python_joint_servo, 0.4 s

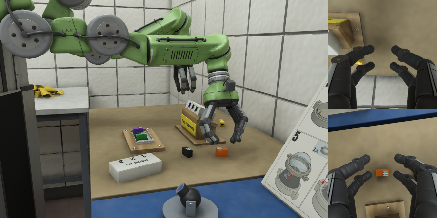R joints -27 23 56 12 116 116 -30, 596 -50 58, 12 -40 -91, -96 -29 0, 43, tips 18 -29 147, 18 29 147, -18 29 147, -18 -30 147. L joints 13 -31 90 58 53 -140 -26, 470 294 131, 13 5 -99, -39 92 0, 30, tips 18 23 146, 18 -23 147, -18 -23 147, -18 23 147. Torso joints 737. Base. Camera 526 -749 303, -13 96 -24, 99 14 1
right.servo_j([-0.474, 0.399, 0.972, 0.212, 2.033, 2.032, -0.522])
right.gripper.move(0.043)
right.move_thumb(0.018, -0.029, 0.147)
right.move_index(0.018, 0.029, 0.147)
right.move_middle(-0.018, 0.029, 0.147)
right.move_ring(-0.018, -0.030, 0.147)
left.servo_j([0.226, -0.545, 1.579, 1.009, 0.919, -2.448, -0.458])
left.gripper.move(0.030)
left.move_thumb(0.018, 0.023, 0.146)
left.move_index(0.018, -0.023, 0.147)
left.move_middle(-0.018, -0.023, 0.147)
left.move_ring(-0.018, 0.023, 0.147)
torso.move(0.737)
base.move(0.000, 0.000, 0.000)

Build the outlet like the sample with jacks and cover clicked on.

right.servo_j([-0.477, 0.414, 0.884, 0.249, 2.059, 1.986, -0.479])
right.gripper.move(0.033)
right.move_thumb(0.018, -0.025, 0.146)
right.move_index(0.018, 0.023, 0.146)
right.move_middle(-0.018, 0.023, 0.146)
right.move_ring(-0.018, -0.023, 0.146)
left.servo_j([0.226, -0.549, 1.595, 0.998, 0.921, -2.449, -0.457])
left.move_ring(-0.018, 0.024, 0.146)
torso.move(0.734)
